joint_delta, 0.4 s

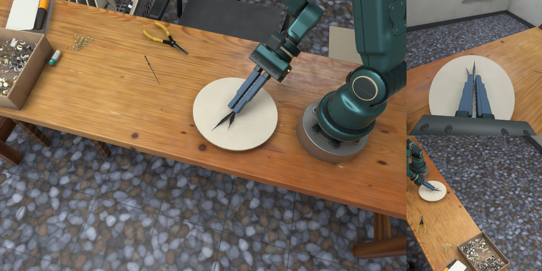R joints 42 33 130 68 55 21, 225 12 767, 42 65 -64, 84 -54 0, 5. Camera 229 371 1293, 8 -45 -89, -97 -25 4

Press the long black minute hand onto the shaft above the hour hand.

R497491501496499509503
